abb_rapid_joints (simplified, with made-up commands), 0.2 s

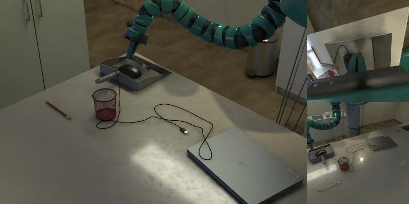R joints -26 19 31 16 61 -36 -130, 782 -148 43, 37 34 -87, -57 -65 -50, 4. Torso joints 817. Camera 612 1839 1136, 3 -83 -56, -100 -2 -1
MoveAbsJ [-26.1,19.0,30.6,16.5,61.2,-35.9,-129.5], v10, fine, tool0;
g_MoveTo 3.7;
Set_torso [816.9];

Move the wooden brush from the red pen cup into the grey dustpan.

MoveAbsJ [-25.6,18.4,30.1,16.5,61.4,-35.3,-129.6], v100, fine, tool0;
g_MoveTo 0.2;
